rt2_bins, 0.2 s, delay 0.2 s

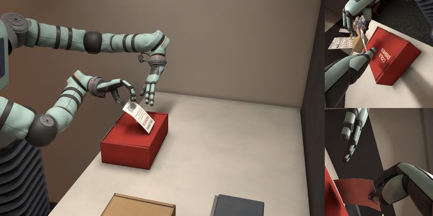R 536 35 967, 66 -55 -52, 65 7 76, 16, tips 13 24 104, 17 53 105, 4 53 106. L 606 186 914, 18 -3 -98, 15 99 0, 25, tips 47 -87 63, 22 -121 81, 4 -129 86. Base. Camera 738 -1020 1467, -8 89 -44, 100 9 0

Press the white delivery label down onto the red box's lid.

0 128 128 128 128 128 128 202 128 128 128 128 128 128 128 128 128 128 128 128 128 128 128 178 128 128 128 128 128 128 128 128 128 128 128 128
